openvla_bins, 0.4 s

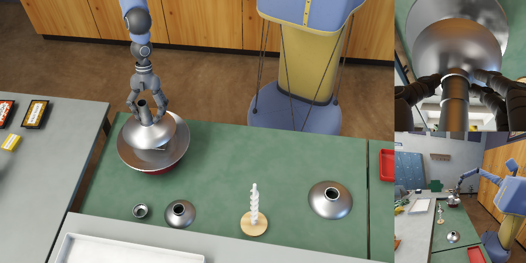R -181 -61 1676, 5 87 50, 98 5 -19, 51, tips 0 -44 176, 15 32 177, -15 26 179. Base. Camera 1560, -10 -58 -81

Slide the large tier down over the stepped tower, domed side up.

128 132 133 141 129 126 60 128 128 128 128 128 128 128 128 128 128 128 128
